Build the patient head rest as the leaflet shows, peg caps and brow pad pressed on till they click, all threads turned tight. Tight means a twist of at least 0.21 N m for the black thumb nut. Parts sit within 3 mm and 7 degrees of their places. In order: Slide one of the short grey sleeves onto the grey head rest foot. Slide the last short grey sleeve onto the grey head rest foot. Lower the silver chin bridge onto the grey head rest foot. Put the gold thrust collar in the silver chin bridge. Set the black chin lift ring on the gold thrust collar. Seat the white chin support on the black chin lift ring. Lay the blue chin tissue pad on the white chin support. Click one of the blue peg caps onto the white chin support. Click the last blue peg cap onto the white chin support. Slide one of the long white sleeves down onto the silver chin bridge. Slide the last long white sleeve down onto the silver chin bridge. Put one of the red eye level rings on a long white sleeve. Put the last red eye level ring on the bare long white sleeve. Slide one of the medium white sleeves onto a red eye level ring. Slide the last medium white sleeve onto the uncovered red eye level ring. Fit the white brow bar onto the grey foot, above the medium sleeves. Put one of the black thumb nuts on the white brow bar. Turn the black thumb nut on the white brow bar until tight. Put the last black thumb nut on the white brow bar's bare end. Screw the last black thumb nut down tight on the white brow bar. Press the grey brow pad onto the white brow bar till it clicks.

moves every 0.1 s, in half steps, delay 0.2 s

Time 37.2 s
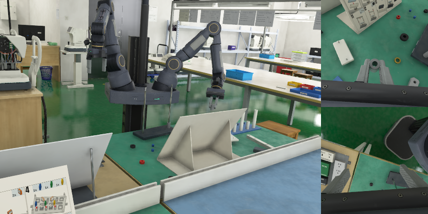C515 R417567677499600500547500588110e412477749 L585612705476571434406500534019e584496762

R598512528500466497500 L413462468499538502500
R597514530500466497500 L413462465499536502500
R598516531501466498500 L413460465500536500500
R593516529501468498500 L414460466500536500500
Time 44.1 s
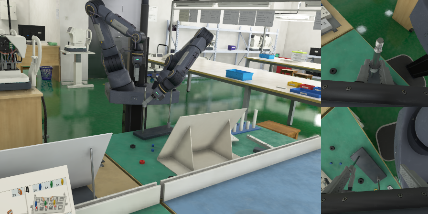C515 R468574692500600500487500599110e403480716 L482607668430570512517500599019e562510701

L500588503
L500586503
L502578504
L502568504
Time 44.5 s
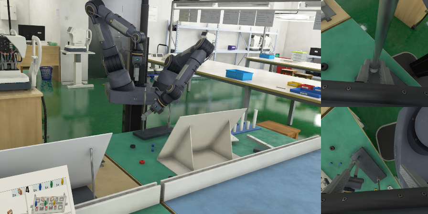C515 R468574692500600500487500599110e403480716 L482627668430570512517500599019e563525692

L500550503
L500530503
L500516503
L500510503500500500515
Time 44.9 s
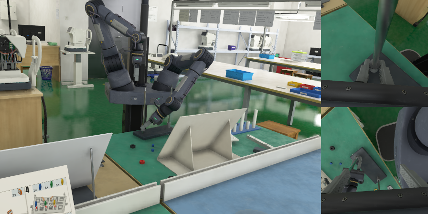C515 R468574692500600500487500599110e403480716 L482642669430570512517500599019e563538688

L500504503
hold
hold
hold
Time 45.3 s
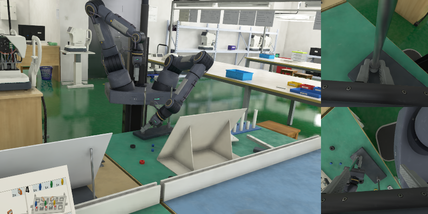C515 R468574692500600500487500599110e403480716 L482645669430570512517500599019e563541687

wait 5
L500500500
hold
hold
hold
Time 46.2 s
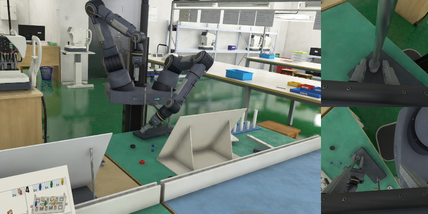C515 R468574692500600500487500599110e403480716 L482645669430570512517500599034e563541687

L516494500
L534486497
L555478496
L568470499501502498500
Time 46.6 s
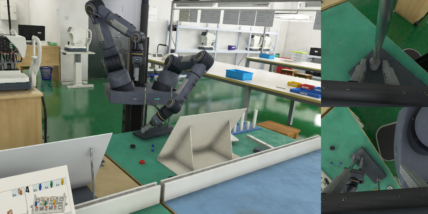C515 R468574692500600500487500599110e403480716 L485644668430571512517500599034e563540687

L574460511500506497500e535456536
R502498501500500500460 L577450526498508493500e533442545
R511492499500498500460e499506476 L578442537498510490500
R523484493500494500460 L576438543499512492500
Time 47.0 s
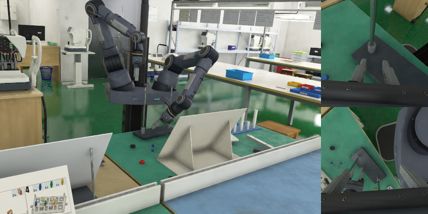C515 R468574692500600500487500599110e403480716 L500637669432572513519500598034e570533693

R547472484500488500460 L574438545499512492500
R571462476500480500464 L575438548498512490500
R585458474500478500500 L575438548498512490500
R594458476498478499500 L576436546498514490500
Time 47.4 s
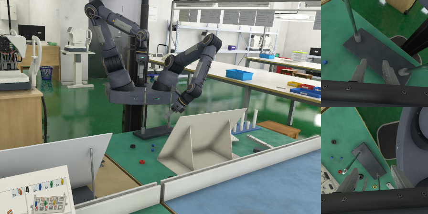C515 R476570689500600500481500598069e404482707 L517623678438577517527500596034e575517706

R599464480498478499500 L575436548498514490500
R598474484500478500500 L575438548498512490500
R603484491500478500500 L576438546498512490500
R603496496498480499500 L576438546498512490500
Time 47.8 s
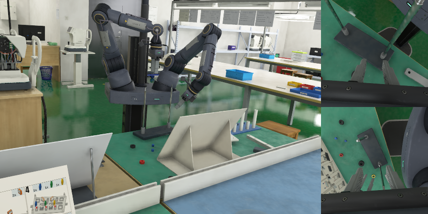C515 R497561683500600500464499593050e418488687 L533610688446581521536500593034e576502721

R602514508498484499500e602536467 L575436548496514492500
R594532520498488499500e598538474 L573436547496514492500
R583550531498492499500 L574436545498512490500
R571564540500496497500 L574436545496512489500
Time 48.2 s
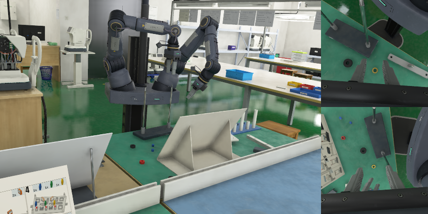C515 R520563684499600500451499587050e440495677 L550596698453585523544501590034e573491738

R557574547 L573438544495512491500
R551578552 L571436542496512492500
R545578555 L562446538498510493500
R546578558500498497500 L552456532497510495500
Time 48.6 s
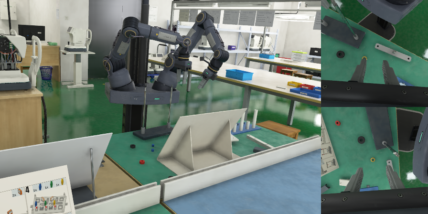C515 R536577692499600500449499586050e459503676 L567583708461589523552500585034e567484752

R545576562501496498500e570542516 L534470522498506496500
R542576562500496500500e570546518 L517480514500504497500
R540574561498494499500e567544526 L508490506
R541574567500494497500e568544534
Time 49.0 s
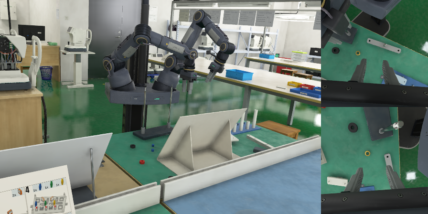C515 R546595705499600500447499585050e475510679 L577574713466591523557500582034e563482759

R543574568501494498500e565548537
R540572568501492498500e562552540
R537572569498490499500e560554546
R537570569498492499500
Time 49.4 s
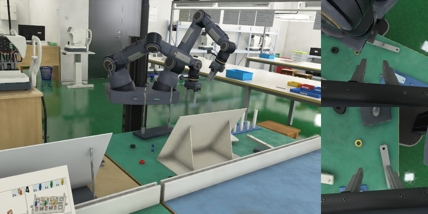C515 R556611719499600500443499582050e490521686 L578573714466591524557500582034e563482759

R537572572501490498500
R535566567501490498500
R530560561500492500500
R525548551498492499500
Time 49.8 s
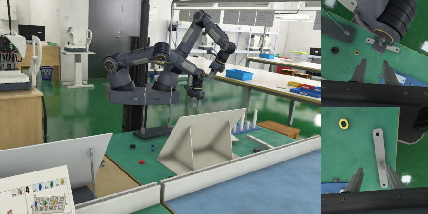C515 R565627734499600500438499578050e502533697 L578573714466591524557500582034e563482759

R515532535500494497500
R508520522
R504508511
hold
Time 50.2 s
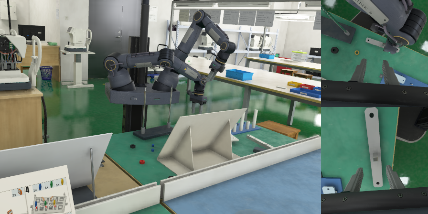C515 R570637744500600500434500575050e509543708 L578573714466591524557500582034e563482759

hold
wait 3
R497498500 L496500502
hold
R497498500 L496498502
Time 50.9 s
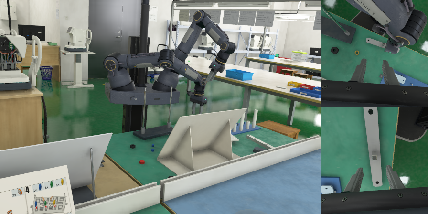C515 R570638744500600500434500575050e510544709 L578574714466591524557500582034e563482759

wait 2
R497510500
R496526502
R496544505
R496554505
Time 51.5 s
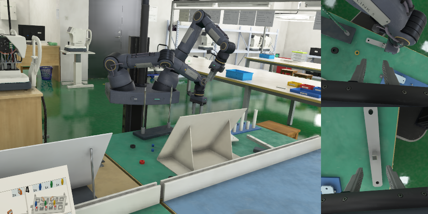C515 R570638744500600500434500575050e510544709 L578574714466591524557500582034e563482759

R496550502
R497542500e505536504
R499528502
R496516502
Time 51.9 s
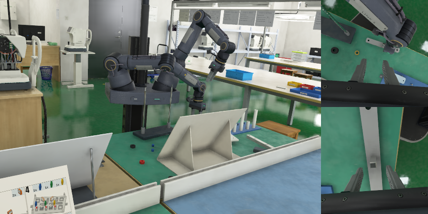C515 R570649745500600500434500575050e511551711 L578574714466591524557500582034e563482759

R497506500
hold
hold
R499498502500500500460
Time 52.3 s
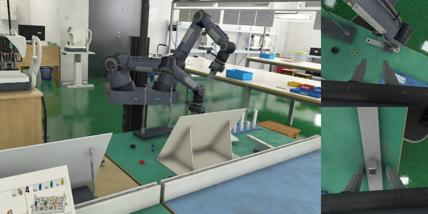C515 R569654745500600500434500575050e512554711 L578574714466591524557500582034e563482759

R499498502500500500460
R499498502500498500460
hold
R496498502500500500461
hold
